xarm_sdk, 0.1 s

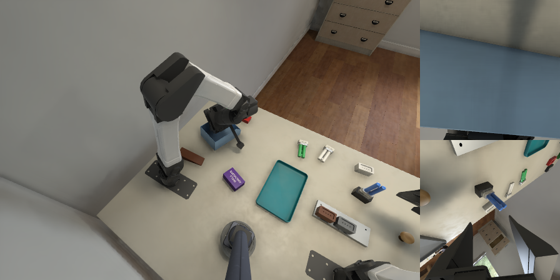R 310 -368 119, 61 45 -65, -7 85 52, 75. L 337 270 22, 26 66 -70, -92 39 2, 33. Camera -98 37 635, 49 29 -82, 51 -86 0
right.set_servo_cartesian([310.1, -368.1, 119.3, 141.6, 33.7, 160.9])
right.set_gripper_position(850)
left.set_servo_cartesian([337.0, 270.5, 22.1, 178.3, 45.3, -113.9])
left.set_gripper_position(371)

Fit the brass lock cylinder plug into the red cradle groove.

left.set_gripper_position(311)
